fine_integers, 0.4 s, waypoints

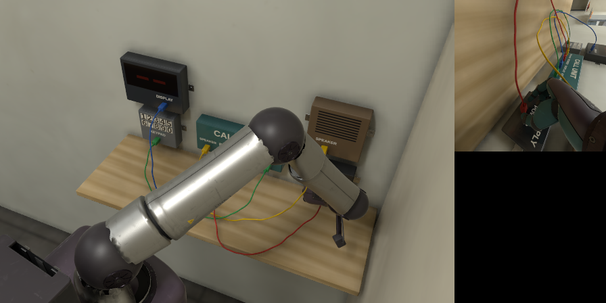R 651 -194 79, 81 -2 -58, -15 96 -24, 17, tips 16 25 124, 16 69 126, 6 44 74, -10 40 66, -22 39 60. Base. Camera -195 -396 990, 63 39 -67, 53 -85 1
65110,-19362,7938,-3074,21769,-1811,1653,1558,2474,12425,1559,6902,12584,639,4350,7439,-974,4031,6626,-2151,3929,5960,0,0,0

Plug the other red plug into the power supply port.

52091,-19613,15388,-3081,21780,-1800,1675,1563,2406,12422,1554,6865,12579,668,4364,7388,-975,4034,6596,-2148,3938,5941,0,0,0
